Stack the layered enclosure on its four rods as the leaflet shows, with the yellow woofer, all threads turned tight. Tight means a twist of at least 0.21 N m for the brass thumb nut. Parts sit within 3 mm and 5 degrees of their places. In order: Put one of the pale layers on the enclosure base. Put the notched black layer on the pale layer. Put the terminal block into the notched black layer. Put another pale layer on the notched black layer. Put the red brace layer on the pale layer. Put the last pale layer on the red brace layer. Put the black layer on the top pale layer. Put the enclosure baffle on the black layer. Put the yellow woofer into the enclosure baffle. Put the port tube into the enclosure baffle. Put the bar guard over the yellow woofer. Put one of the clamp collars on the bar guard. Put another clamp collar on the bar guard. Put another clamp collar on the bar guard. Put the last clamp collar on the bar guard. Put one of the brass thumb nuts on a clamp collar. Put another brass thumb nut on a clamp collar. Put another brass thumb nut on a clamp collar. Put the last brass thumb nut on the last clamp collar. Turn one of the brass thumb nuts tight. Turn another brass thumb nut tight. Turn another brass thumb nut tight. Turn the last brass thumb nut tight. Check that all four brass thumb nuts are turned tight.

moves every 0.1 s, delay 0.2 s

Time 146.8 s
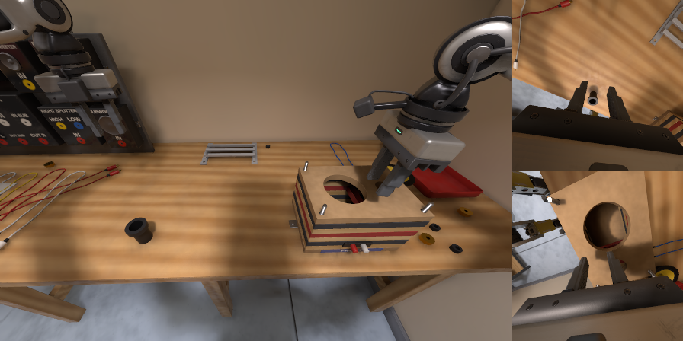C539 R560561315495600500516501599035e613505263 L408551345500600500595500530036e387509277 E500540

R549496542500519498500
R547499541500519498500
R547504540500518498500e491506520
R545513540500517498500e489510524
R543521538500517498500
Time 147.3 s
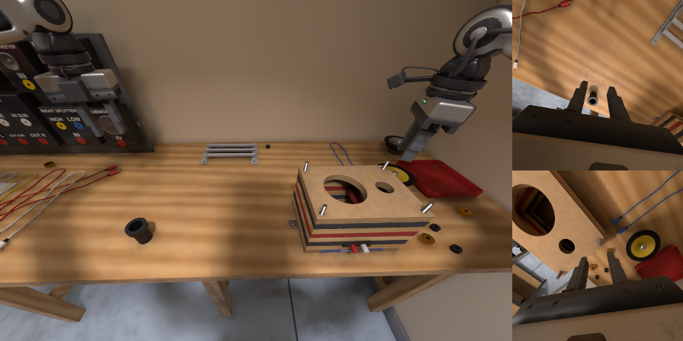C539 R587559337497600500550502587035e610508270 L408551345500600500595500530036e387509277 E500540

R539528535501516498500
R535533531501514499500
R527534523501510499500
R518532516501507498500
R509524510
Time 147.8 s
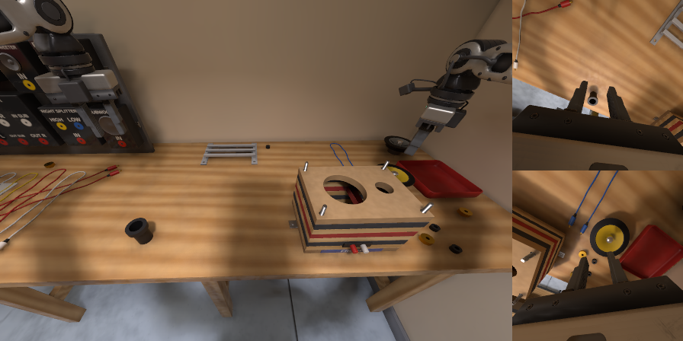C539 R608572355499600500573501569035e602517284 L408552345500600500595500530036e386509277 E500540

R503515504
R500507501500500500500
hold
hold
hold
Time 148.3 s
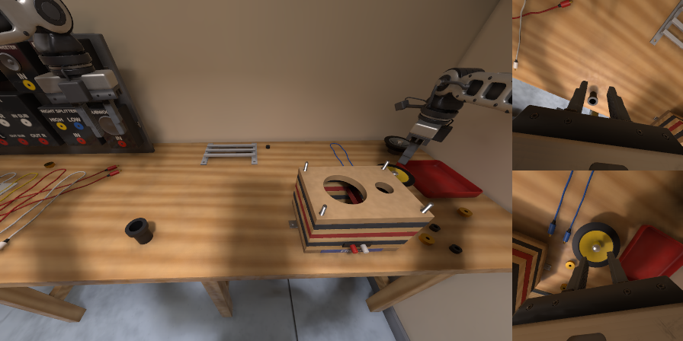C539 R612581358500600500576500565035e600521287 L408552345500600500595500530036e386509277 E500540

R499504500
R499510499
R499518499
R499523499
R499524499
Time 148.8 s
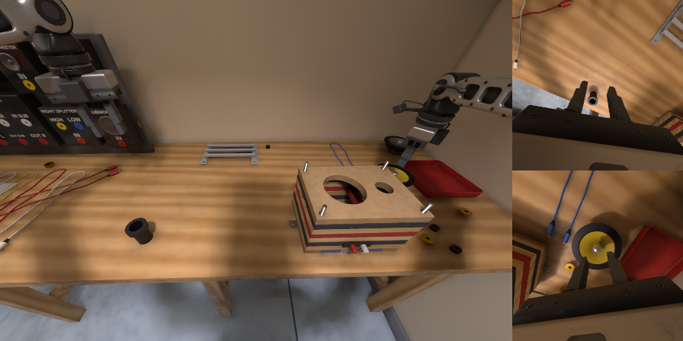C539 R611586358500600500576500565035e601523287 L408552345500600500595500530036e386509277 E500540

R499522499
R499517500
R500511500
R500505501
hold
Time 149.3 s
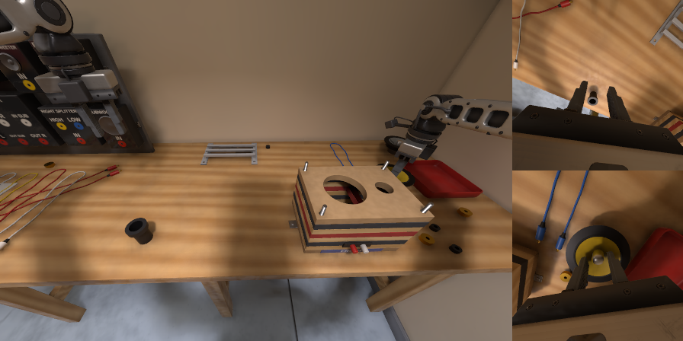C539 R611596358500600500576500565035e601527288 L408552345500600500595500530036e386509277 E500540

hold
R500500499500500500465
hold
hold
hold
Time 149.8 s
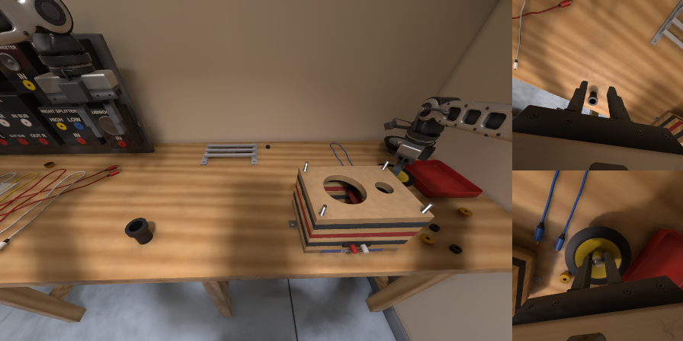C539 R611596358500600500576500565021e601527288 L408552345500600500595500530036e386509277 E500540

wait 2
R500491500
R500480500
R500461501
R499446500
R495439497501498500500
R489441494501495500500
